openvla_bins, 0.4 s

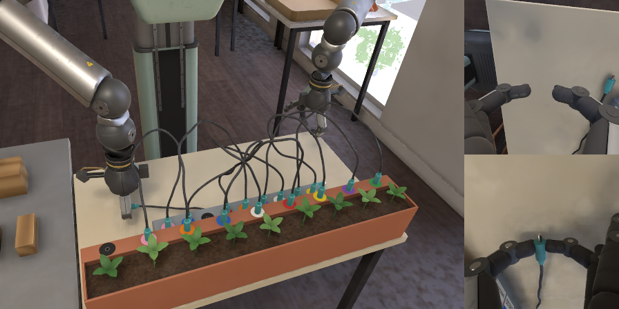R -254 132 892, -8 77 63, -25 -63 73, 8, tips 0 -15 128, 23 89 140, 0 10 130, -23 80 145. L 226 -72 1083, -6 76 65, 36 62 -70, 24, tips 0 22 129, 23 -102 129, 0 -20 130, -23 -102 129. Base. Camera 711, 7 -76 -64

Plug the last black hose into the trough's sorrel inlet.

127 127 138 128 128 128 0 128 128 128 128 128 128 128 128 128 128 128 128 128 128 128 128 128 128 49 128 128 128 128 128 128 128 128 128 128 128 128 128 128 128
